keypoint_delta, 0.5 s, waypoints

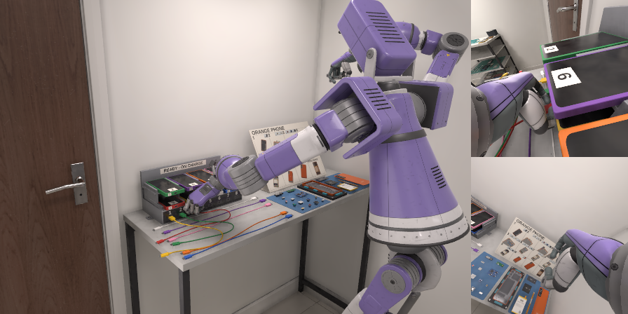R 432 96 1486, 0 100 0, -63 0 77, 11, tips 17 28 106, 17 66 108, 6 43 74, -10 40 66. L -154 559 1210, -28 92 28, 69 -1 73, 4, tips 23 -33 107, 18 -58 109, 7 -45 63, -11 -43 55. Base. Camera 1428, 0 27 96, 100 -1 0

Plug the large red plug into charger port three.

R499500500504500497498500504t500500499i500500500m500500500r500500501 L497501504494499497501499503t501478487i505520487m500500500r500500500 B500500500
